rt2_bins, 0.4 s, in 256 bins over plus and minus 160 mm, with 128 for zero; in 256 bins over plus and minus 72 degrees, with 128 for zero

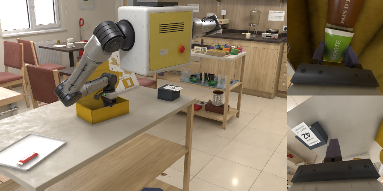R 292 -341 201, 0 1 -100, 3 100 1, 0. L 379 -5 37, 0 0 -100, 100 -2 0, 50. Base. Camera -955 973 665, 69 -65 -32, -68 -73 0

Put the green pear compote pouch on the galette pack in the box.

0 128 128 128 128 128 128 255 128 128 128 128 128 128 73 128 128 128
